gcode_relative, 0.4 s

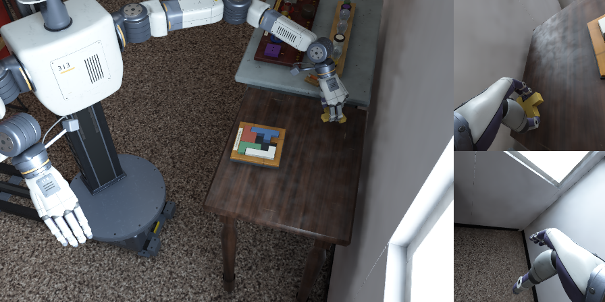R 599 -245 334, 0 0 -100, 100 0 0, 96, tips 15 -12 123, 21 106 124, 4 106 125, -13 107 122, -28 104 102. L 577 643 65, 3 15 -99, -96 29 1, 42, tips 15 -17 124, 24 -75 126, 6 -75 125, -10 -40 59, -21 -40 53. Camera 1203 -284 1209, -49 38 -79, 61 79 0

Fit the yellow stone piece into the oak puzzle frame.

T1 G91 G1 X-0.1 Y0.0 Z0.0
T2 G91 G1 X-6.1 Y-39.0 Z0.6 A0.0 B-0.1 C23.0 S27.5
T2 M100 (ring) 0.0 -0.9 -1.6
T2 M100 (little) -0.4 -1.0 -1.2
